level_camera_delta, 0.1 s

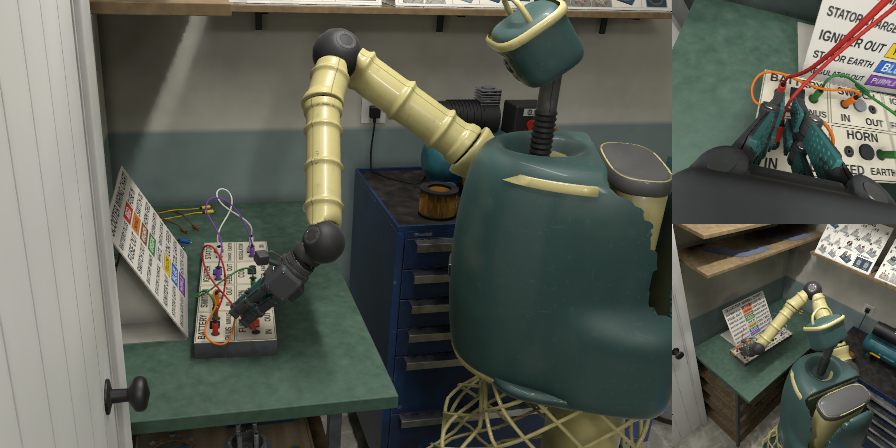R -166 726 1249, -70 71 -1, -2 0 100, 11. Base. Camera 813, 1 38 92, 100 -4 0

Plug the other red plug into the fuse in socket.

R501505500500500500497 B500500500
